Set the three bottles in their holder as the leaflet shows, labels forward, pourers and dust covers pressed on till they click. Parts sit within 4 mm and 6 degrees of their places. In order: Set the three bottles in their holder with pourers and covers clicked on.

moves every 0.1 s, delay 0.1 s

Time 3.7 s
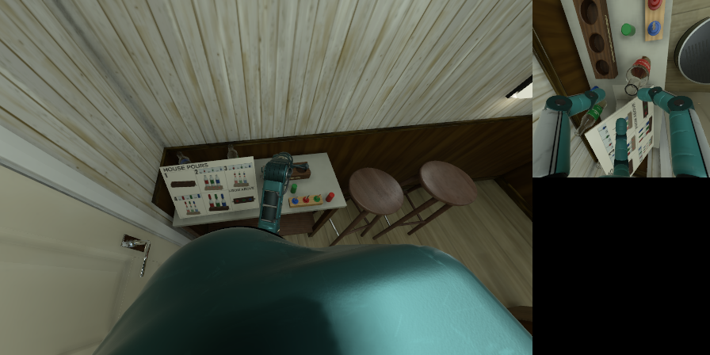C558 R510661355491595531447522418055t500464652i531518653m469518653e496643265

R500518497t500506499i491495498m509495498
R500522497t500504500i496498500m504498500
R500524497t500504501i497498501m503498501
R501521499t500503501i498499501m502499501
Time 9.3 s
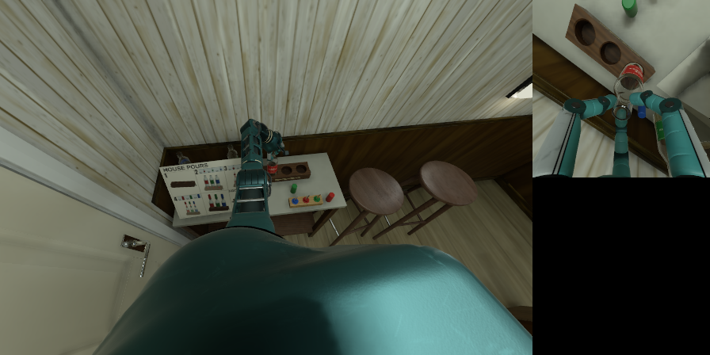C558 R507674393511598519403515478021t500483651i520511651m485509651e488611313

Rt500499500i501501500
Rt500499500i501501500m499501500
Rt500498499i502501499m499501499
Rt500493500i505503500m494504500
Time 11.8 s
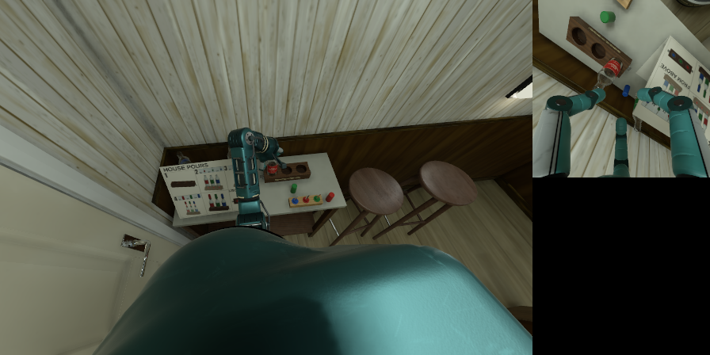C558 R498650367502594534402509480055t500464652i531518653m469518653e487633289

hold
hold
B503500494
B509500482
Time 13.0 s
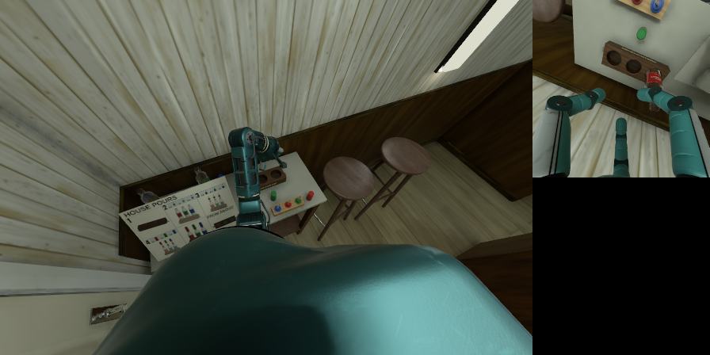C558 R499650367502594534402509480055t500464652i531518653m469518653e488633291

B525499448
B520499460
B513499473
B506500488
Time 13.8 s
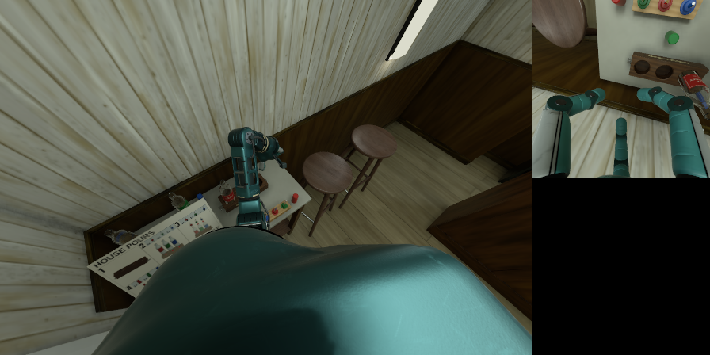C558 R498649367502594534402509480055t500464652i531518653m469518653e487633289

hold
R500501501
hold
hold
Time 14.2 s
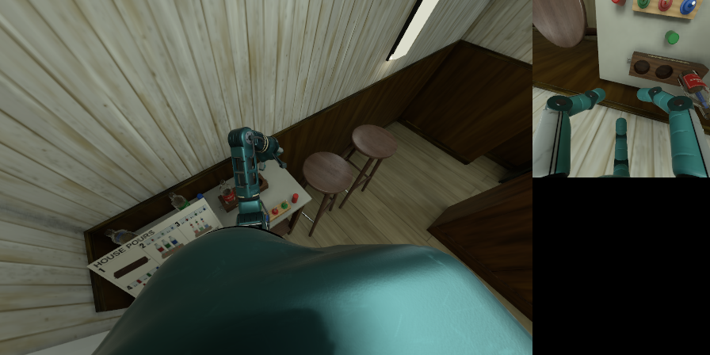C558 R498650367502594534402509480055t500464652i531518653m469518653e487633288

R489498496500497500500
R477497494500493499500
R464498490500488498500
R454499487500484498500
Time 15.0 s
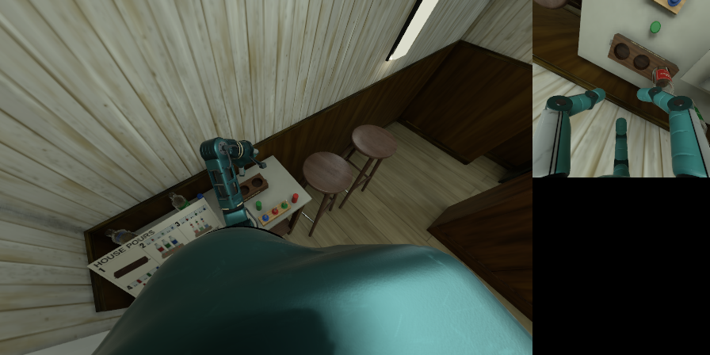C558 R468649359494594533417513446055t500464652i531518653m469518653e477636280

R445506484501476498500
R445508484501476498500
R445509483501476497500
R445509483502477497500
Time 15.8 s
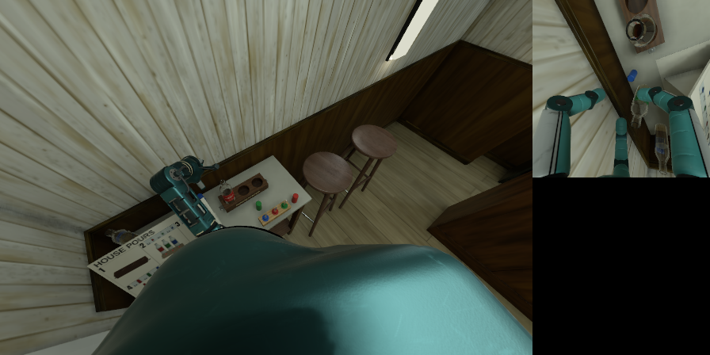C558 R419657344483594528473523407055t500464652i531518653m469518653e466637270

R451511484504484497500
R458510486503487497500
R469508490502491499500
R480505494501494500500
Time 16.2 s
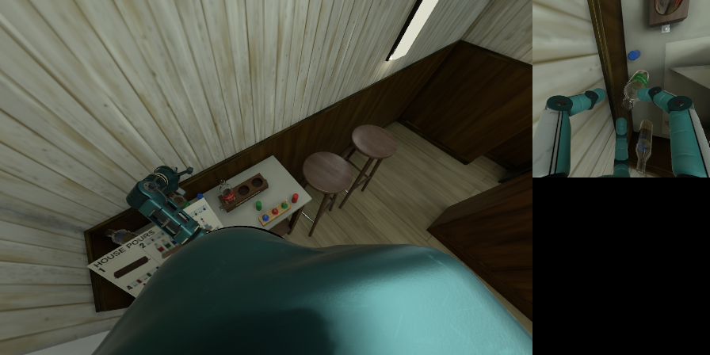C558 R399662338482594529496529404055t500464652i531518653m469518653e459635268

R491502498
R498500500
hold
hold
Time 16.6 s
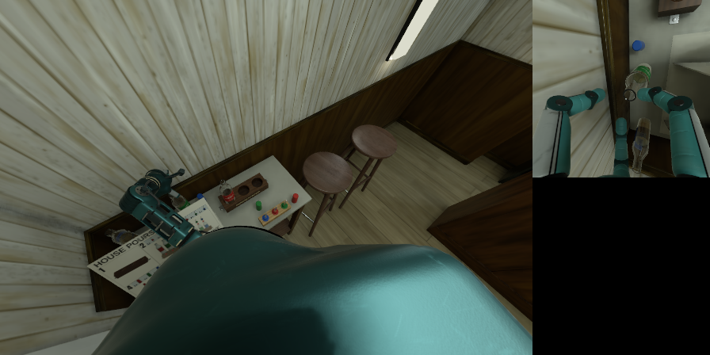C558 R395663336481594529500529404055t500464652i531518653m469518653e458635268

R500512499t500502500i499499500m501499500
R499524498t500505499i493496498m507496498
R499527498t500502500i498499500m503499500
R499523499t500504500i496498500m504497500
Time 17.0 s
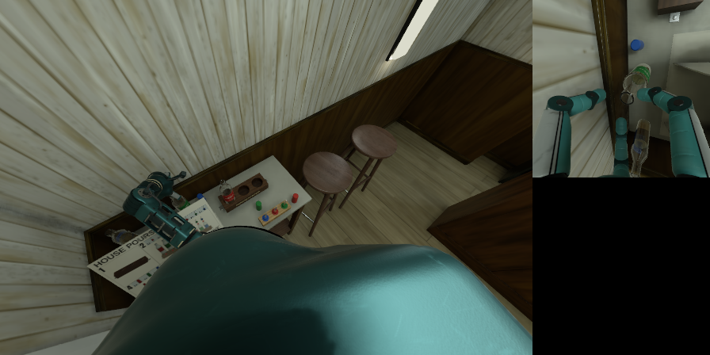C558 R395669336481594529499529404048t500467652i528516652m472516652e460636267

R500518499t500504501i497498501m503498501
R500513500t500504500m504498500
R500506500i498499500m501499500
R500501500t500506498i493496497m507496497
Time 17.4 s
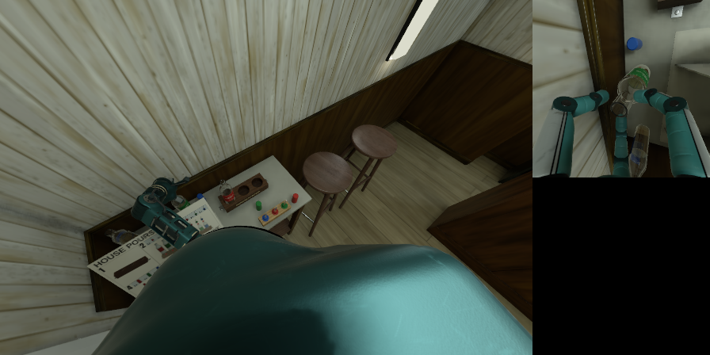C558 R395677336481594529499529404040t500471652i525514653m476514653e460636266

Rt500502500i498499500m501499500
Rt500503499i496497498m505497498
Rt500500501i501501501m499500501
Rt500503501i497499501m503498501
Rt500503501
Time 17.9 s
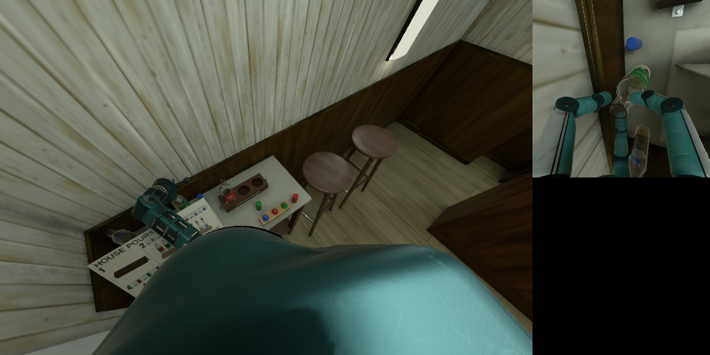C558 R395677336481594529499529404032t500475652i521512651m479512652e461636266

Rt500504500m503498500
Rt500505500i496498500m504497500
Rt500505500i495497500m504497500
Rt500501500i498499500m501499500
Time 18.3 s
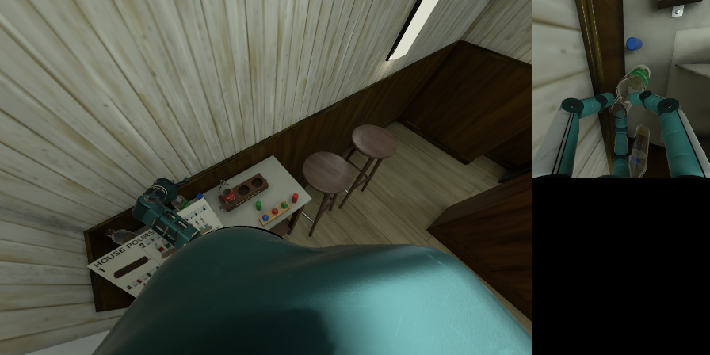C558 R395676336481594529499529404025t500480653i519511653m482510653e461636266

Rt500509496i488493494m512493494
Rt500517491i478487486m522487486
R500499500t500519489i476486484m524486484
R500490500498499499500t500518491i477487486
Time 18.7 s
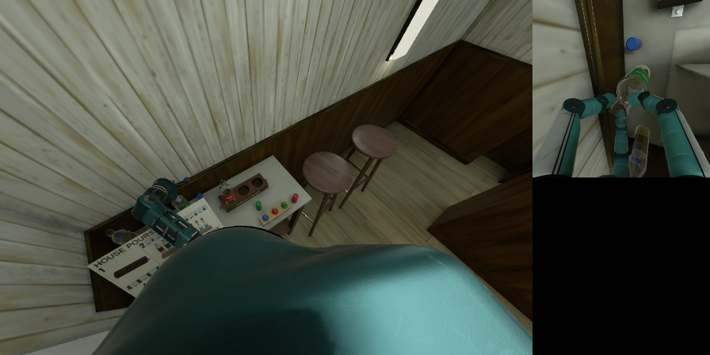C558 R395677336481594529499529404021t500481652i517510652m483510652e461636266

R499480501497499498500t500517491
R499476502497500498500t500519490i475486484m526485483
R501480500497501498500t500520489i474485483m527484481
R501487499
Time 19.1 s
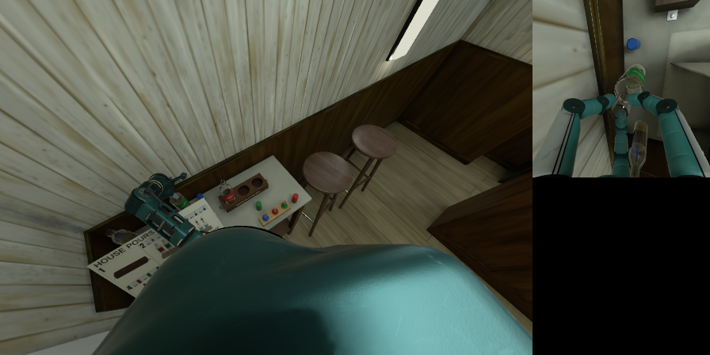C558 R395669336483596524501524403021t500482651i517510652m483510652e458634268

R501494500499500499500
R500497500
hold
R501497499
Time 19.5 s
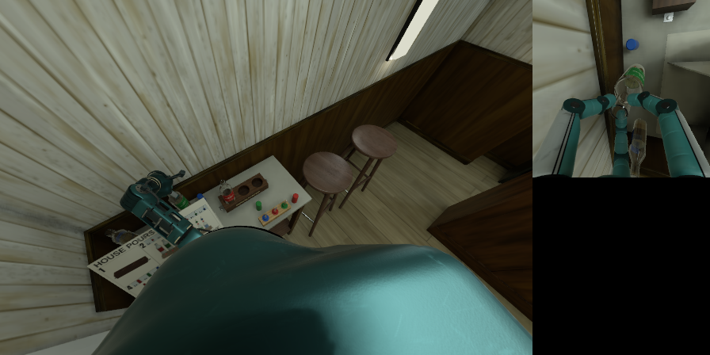C558 R395668336484596523501523403021t500482651i516510652m483510652e457633269

R506488501501501500500
R513478503500503500500
R520469507500505500500
R525463511500506500500
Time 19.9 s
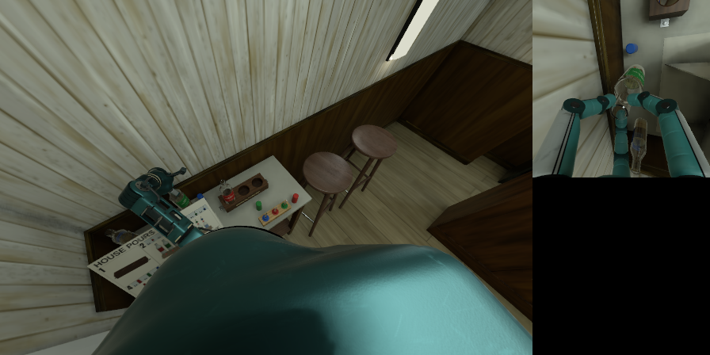C558 R400660337485596524497524403021t500482651i516510652m483510652e458633270

R529463515500508500500
R531467519499509500500
R532472523499510500500
R533476526500511499500t500519490i474486483
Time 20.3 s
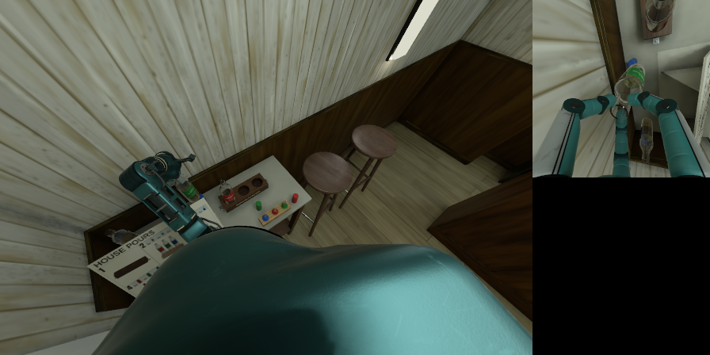C558 R413646345488596525484523404021t500482651i516510652m483510652e458631277

R534481528500511499500
R535487530499511500500i474487483
R536493531499512500500i474487483
R537498530500512500500i474487483
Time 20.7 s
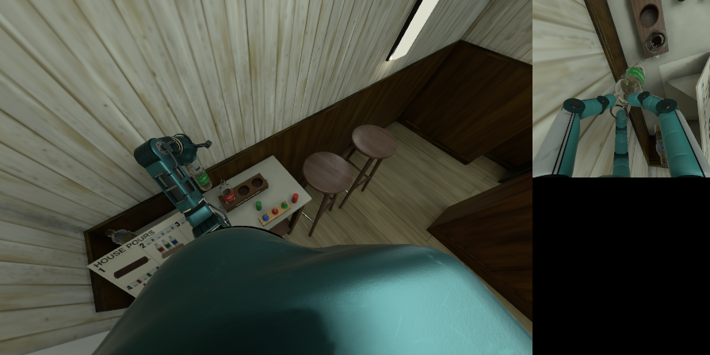C558 R429641358492596525468521408021t500482651i516510652m483510652e460627286

R538503529500512500500i474487483
R539508526500512500500i474487483
R540513520500511500500i474487483
R540518514500510500500i474487483
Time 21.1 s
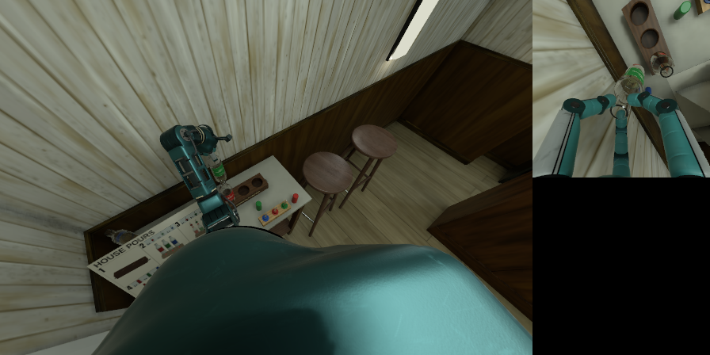C558 R446644370497597526452521415021t500482651i516510652m483510652e467627291

R540522504500510499500i474487483
R538524494500509500500i474487483
R534523483500507500500i474487483
R529521477500506500500i474487483
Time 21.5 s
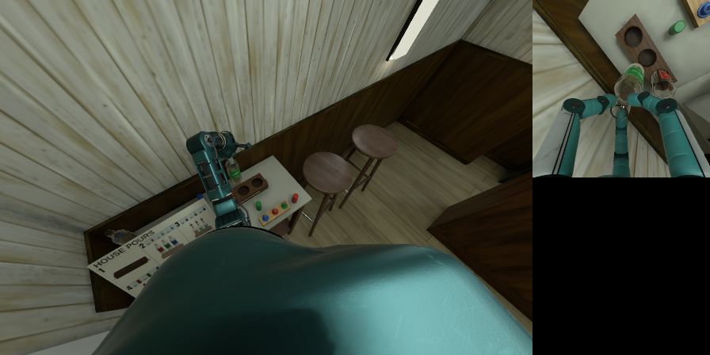C558 R462655368500597525441520422021t500482651i516509652m483510652e475633285

R520515478500504500500i474487483
R513509483500503500500i474487483
R506504491i474487483
Ri474487483
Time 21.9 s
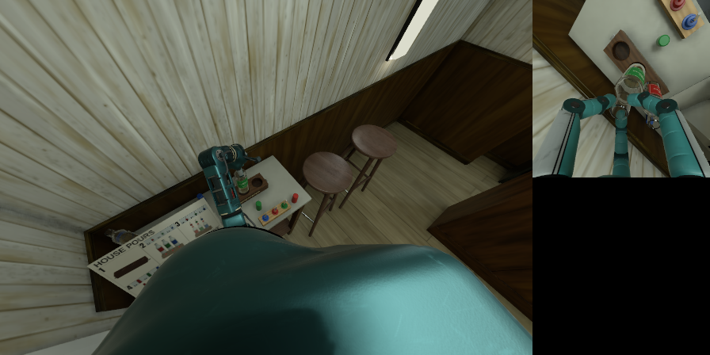C558 R469661361501597525437520425021t500482651i516510652m483510652e479637278

Ri474488483
Ri474488483
R500499500i474488483
R498504500i474488483
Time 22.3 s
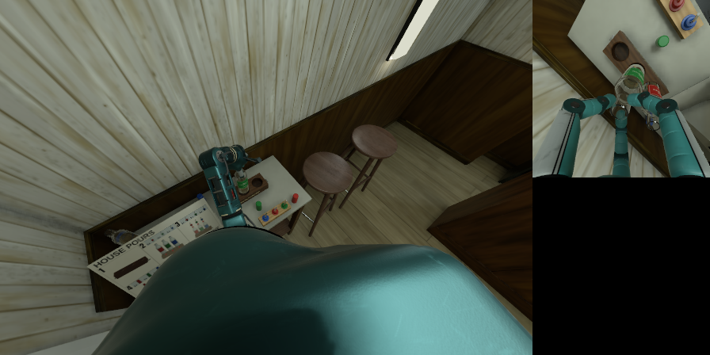C558 R469661361501597525438520425021t500482651i516510652m483510652e479637278

R497510501i474488483
R498514500500499500500i474488483m528484480
R500514499i474488483
R502515498i474488483
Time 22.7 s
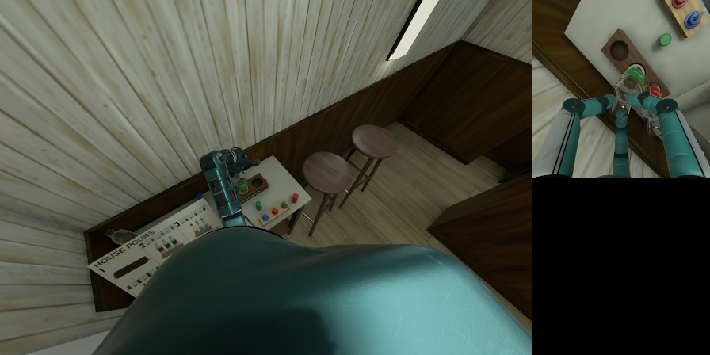C558 R468667362501597525438520424021t500482651i516510652m483510652e480638276

R502515498i474488483
R501512498i474488483
R500508499i473488483
Ri473488483
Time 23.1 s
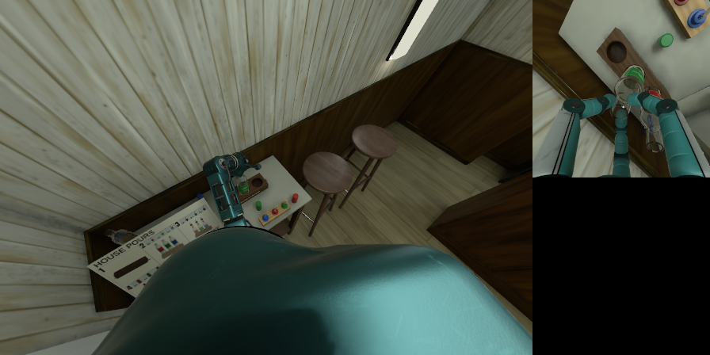C558 R468673361501597525438520424021t500482651i516509652m483510652e480639275

R500501500t500514493i479491488m522488486
Rt500505498i493497497m508496496
Rt500499500i501500500m499500500
Rt500499500
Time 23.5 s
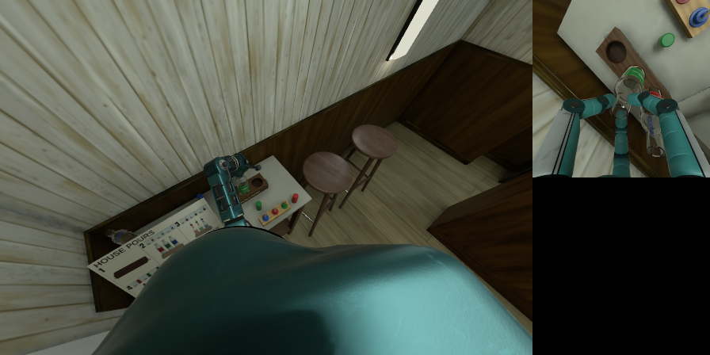C558 R468673361501597525438520424023t500481652i518510652m482510652e481639274

R500498499t500498500i501501500m499501500
Rt500498499i501501499m499501499
Rt500494500i505503500m496503500
Rt500493501i506503500m494504500
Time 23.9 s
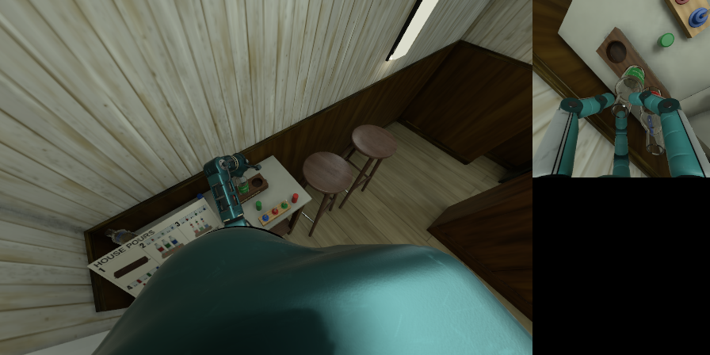C558 R468673362501597525438520424029t500478651i520511652m480512652e480639275

Rt500494501
Rm497502500
Rt500498500
hold
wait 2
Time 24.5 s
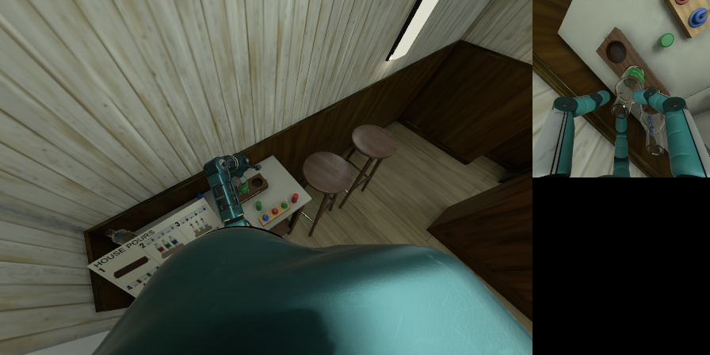C558 R468673361501597525438520424041t500471652i525514652m475515652e480639275

R500488500t500498500i502501500m499501500
R499476499t500497500i503502500m498501500
R493473496500497500500t500494500i505503500m495503500
R484476492501494500500t500497500i503501500m498501500
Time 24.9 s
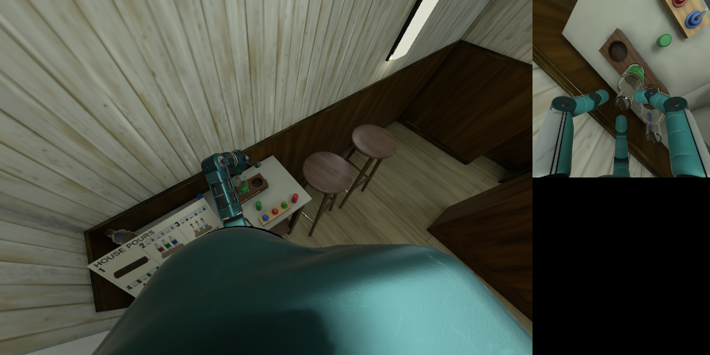C558 R467665361500597525439520423046t500468652i527516652m473516653e479638276

R470479486502490502500t500496500i504502500m496502500
R457482480502485503500
R450485475503481503500
R447487473503480503500
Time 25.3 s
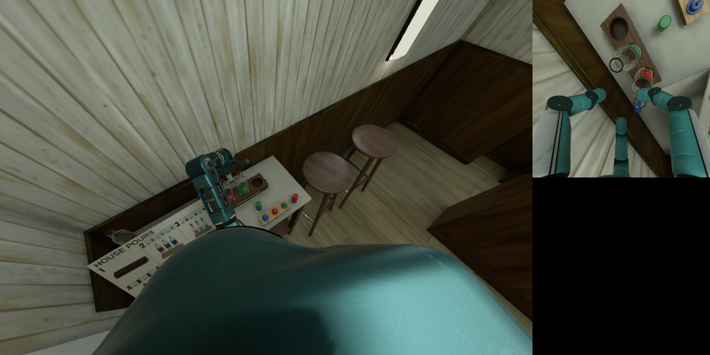C558 R450657353491595528456522413054t500464652i531518652m469518653e476639272

R446490473503479502500
R446492473502478501500
R446495473501478500500
R445497472501478499500
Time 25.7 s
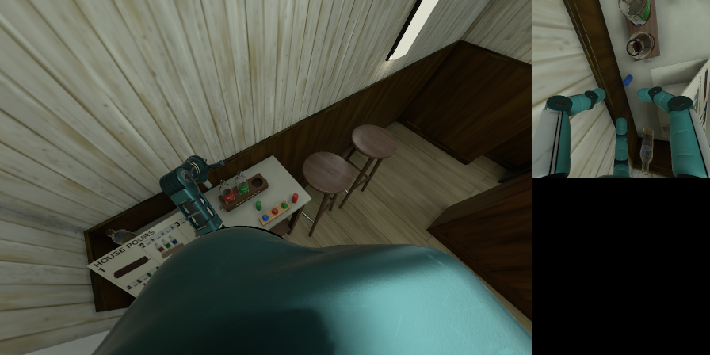C558 R426653341482594527486525404055t500464652i531518652m469518653e471639268

R445500472502478499500
R446502471502479499500
R447504471502479499500
R446505471502479499500
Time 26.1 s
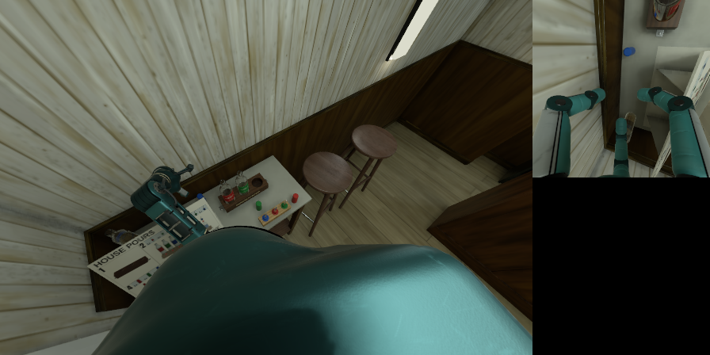C558 R402654328476594523518528406055t500464652i531518652m469518653e465638265

R447506470502480500500
R447507470502481501500
R447508471501481501500
R447509471499482501500
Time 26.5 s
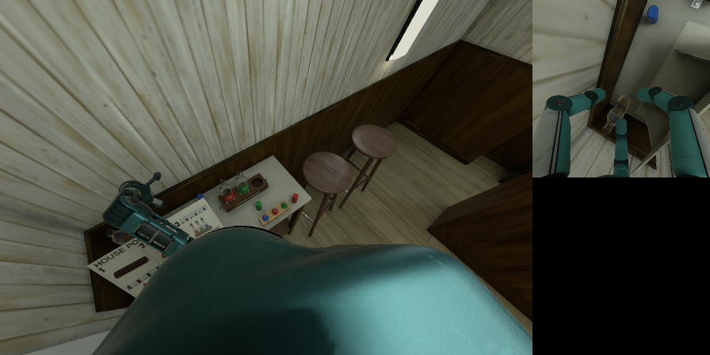C558 R378657315471594518545530416055t500464652i531518652m469518653e456635263

R447509471496483502500
R448509472494483503500
R452509474494485504500
R458508477494488504500
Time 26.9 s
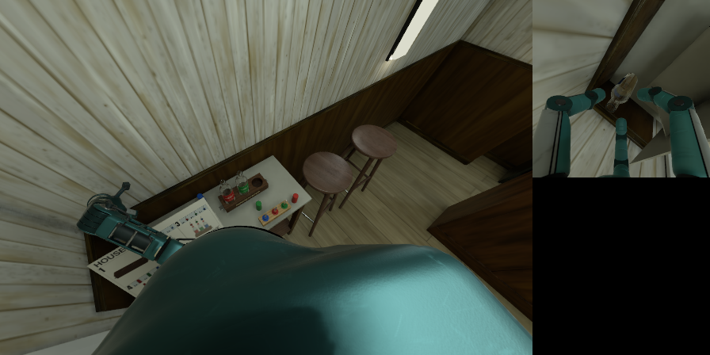C558 R355661302465594504564526428055t500464652i531518652m469518653e446629264

R469505483496492503500
R480503489498495502500
R491501495499497501500
R498500500
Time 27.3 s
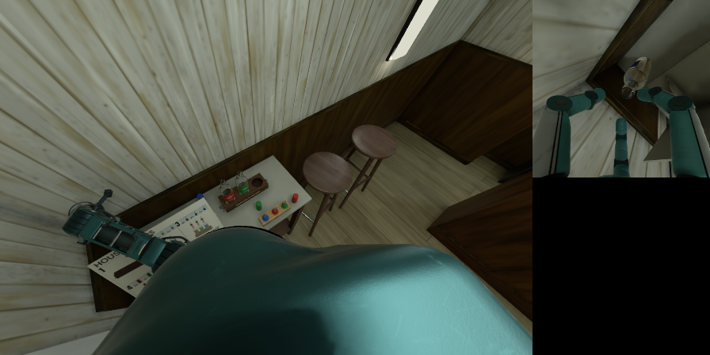C558 R345663296463593496570525433055t500464652i531518652m469518653e440624264

hold
hold
hold
R500500500
R499507499t500505500i496498500m504498500
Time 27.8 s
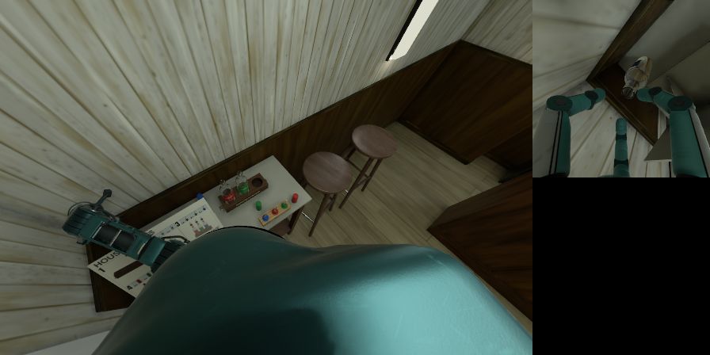C558 R345663297463593496570525433055t500464652i531518652m469518653e440624264

R499519499t500505499i493496498m507496498
R499526499t500501500i499499500m502499500
R499525499t500504500i496498500m504498500
R499520499m503498501
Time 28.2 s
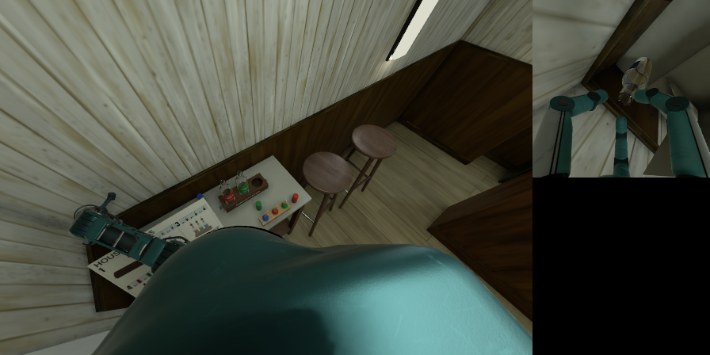C558 R344671296463593496570525433046t500468652i527516652m473515652e440625264

R500515500
R500509500m502499500
Rt500506498i492496497m508495497
Rt500501500i499499500m501499500
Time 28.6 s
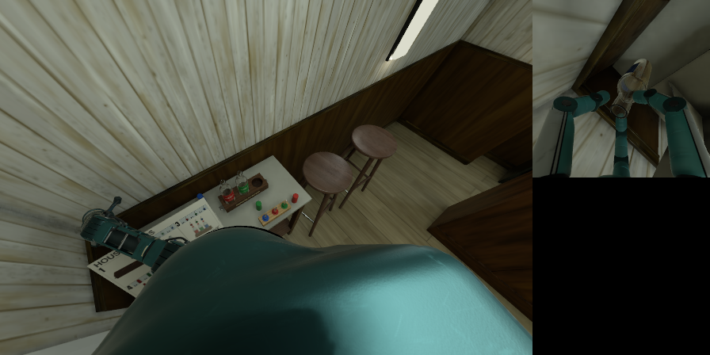C558 R344677296463593496570525433039t500472652i524514652m476514652e440625264

Rt500502500i497498500m504498499
Rt500508498i491495497m510494496
Rt500503501i498499501m502499501
Rt500502501i498499501m497502501
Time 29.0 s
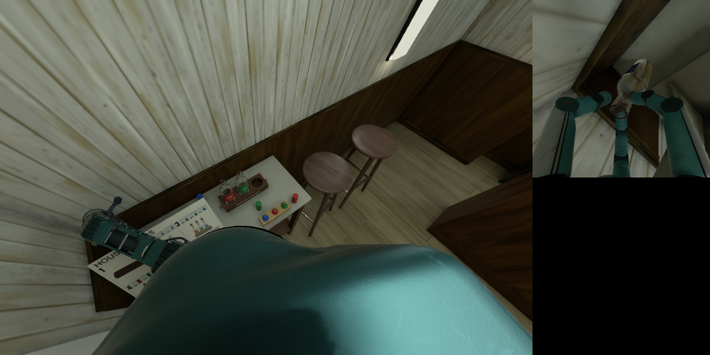C558 R344677296463593496570525433025t500478651i519511651m483510651e440625264

Rt500500501i498499499m502499499
Rt500510495i487492493m514492493
R500501500t500517491i478487486m524486486
hold
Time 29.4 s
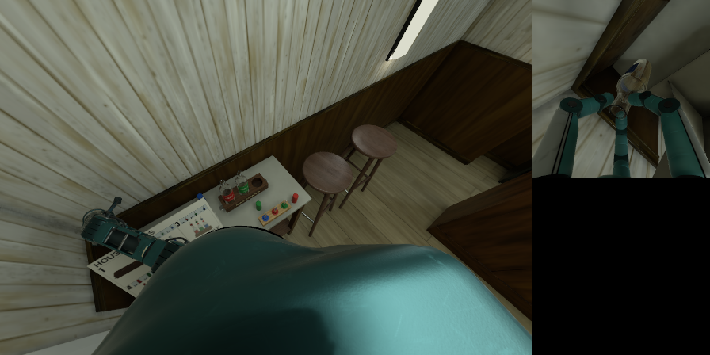C558 R344677296463593496570525433023t500480651i517510650m483510651e440625264

R500498500t500510495i485491492m516491491
R499489500500500498500t500510495m517490491
R499480500501500496500t500512495i483490491m518489490
R498476500501500496500t500514493i480489488m521488487
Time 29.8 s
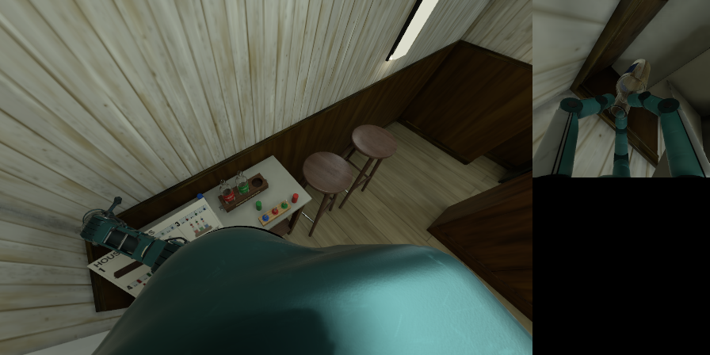C558 R345674296466594496570523433022t500480651i517510650m483510651e439623264

R500478500500500496500t500516492i478487486m523487485
R500485500m524486485
hold
hold
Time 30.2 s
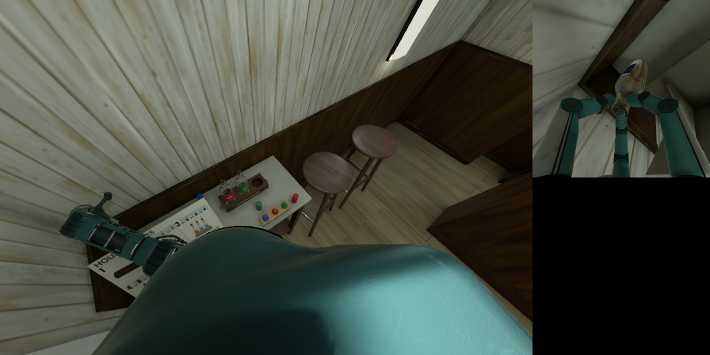C558 R344668296470595497571520433021t500481651i516509650m483510651e437621264

R501498500
hold
R503497501
R510493506500503500500
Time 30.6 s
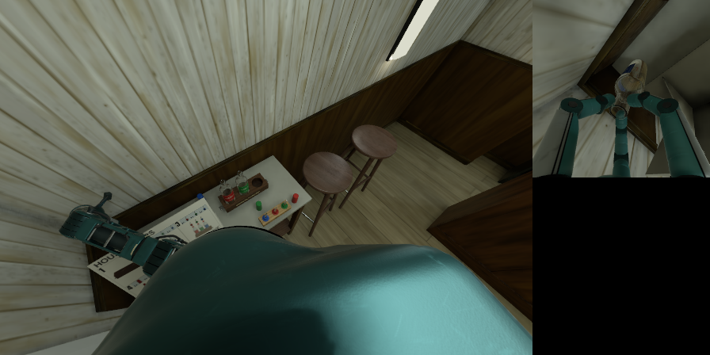C558 R345668296470595497571520433021t500481651i516509650m483510651e437622264

R519489513500507500500
R529485520500510500500
R536483524500512500500
R538481526500513500500
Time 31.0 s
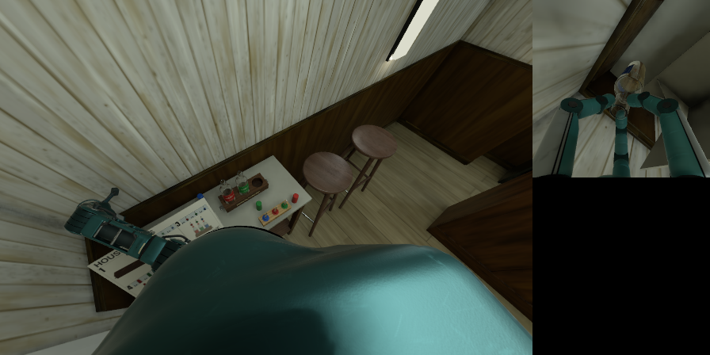C558 R354663303470595500563520425021t500481651i516509650m483510651e444627265

R538481526500514499500
R537481526500515499500
R537482526500516499500
R537482526500517499500
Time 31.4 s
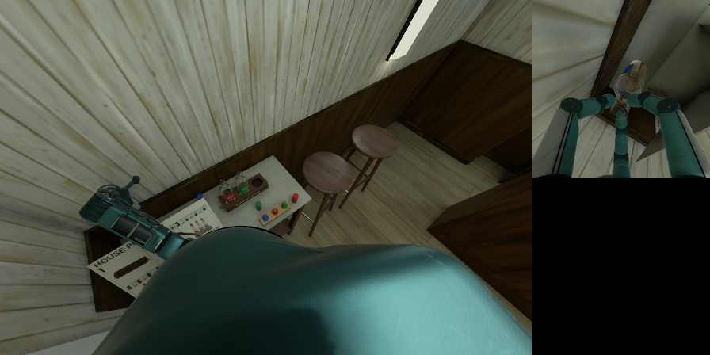C558 R370656314470595507546520413021t500481651i516509650m483510651e450630267

R538483526500518499500
R538483527500518500500
R538482527500518500500m524486484
R538482527500519499500
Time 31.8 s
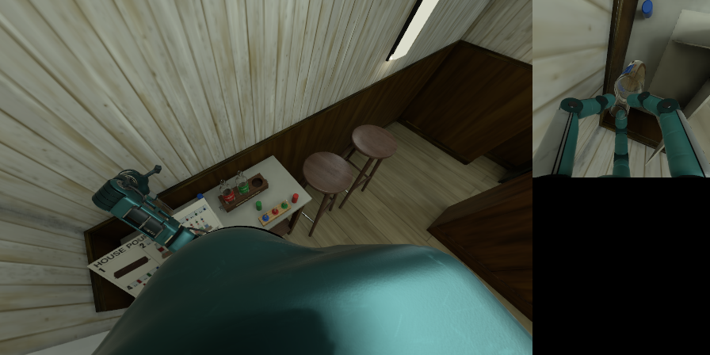C558 R386649326473595514521520404021t500481651i516509650m483510651e454631270

R537483527500520499500
R537484527500520499500
R537484527500520499500
R537484528500521499500
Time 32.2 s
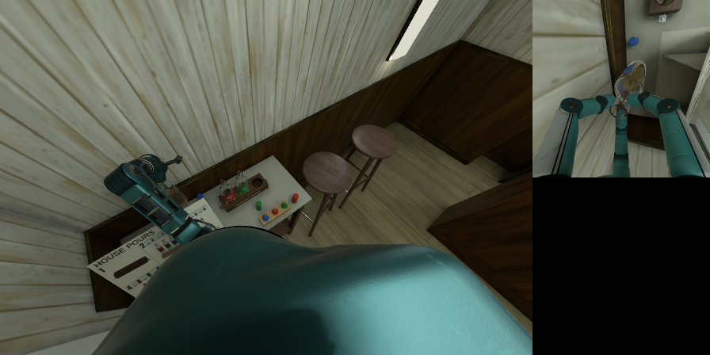C558 R403643338479596521492519402021t500481651i516509650m483510651e455630276

R538485528500521499500
R538486527500521499500
R537487527500521499500
R537487528500521500500
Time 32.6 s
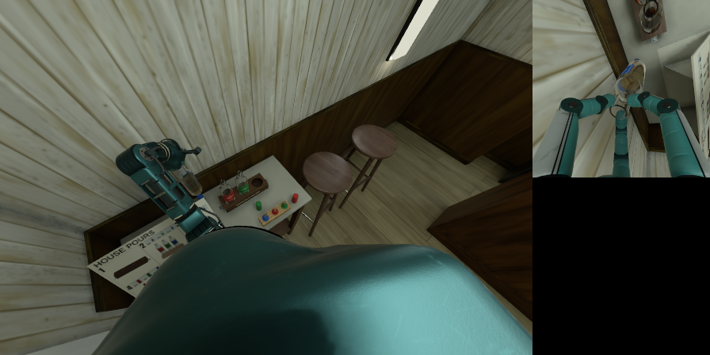C558 R419637350487596526462519409021t500481651i516509650m483510651e456626283

R538487528500521500500
R538488528500521499500
R538490528500520499500
R538492527500520500500
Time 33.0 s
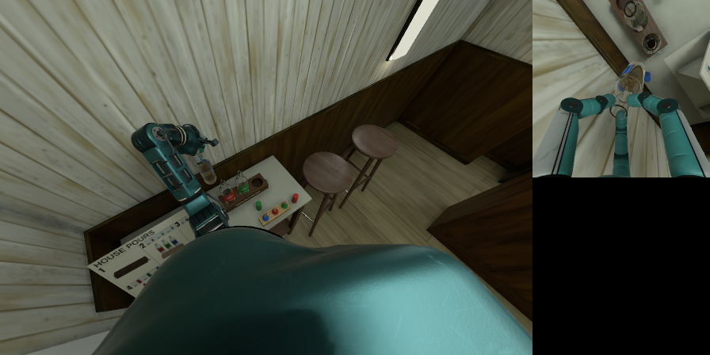C558 R436633363496596528436519426021t500481651i516509650m484510651e458621293

R539494527500520500500
R539496527500519500500
R540499527500519499500
R540505525500519499500
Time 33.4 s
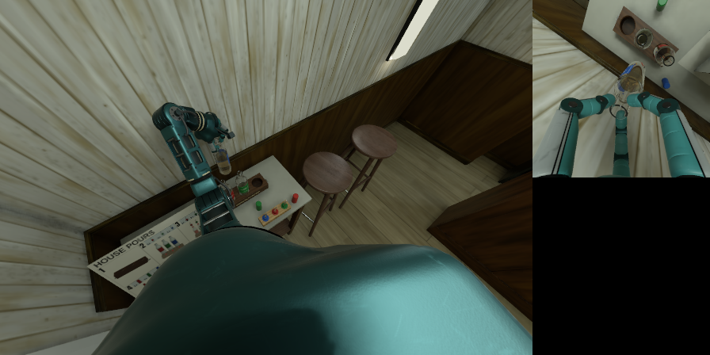C558 R453632375504596527417518448021t500481651i516509650m484510651e463615303

R539511521501518500500
R537519514501516500500
R535526506500515500500t500515493i478488486m525486483
R531532496500513500500
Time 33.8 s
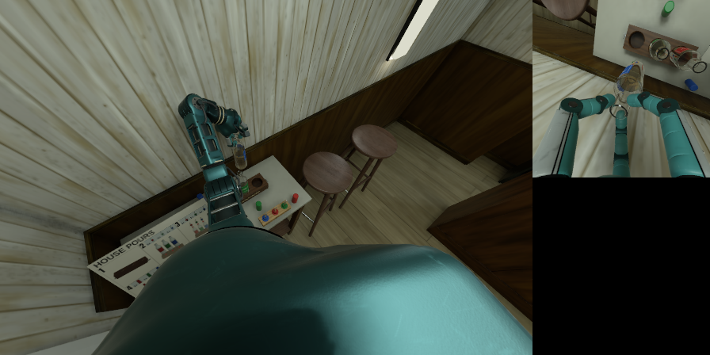C558 R470639383511596525406518471021t500481651i516509650m484510651e470613307

R527535489500512500500
R523535483500510500500
R519532479500509500500
R515524482500507500500
